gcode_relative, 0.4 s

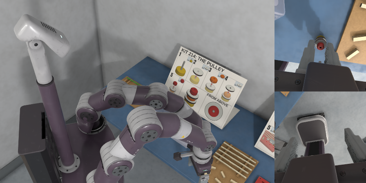R 428 -170 233, 0 0 -100, 0 -100 0, 94. L 521 14 41, -1 0 -100, 57 -82 -1, 24. Base. Camera 60 -737 1319, 16 69 -70, 97 -23 0

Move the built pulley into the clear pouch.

T2 G91 G1 X0.1 Y0.1 Z-2.2 A0.0 B0.0 C0.0 S0.0
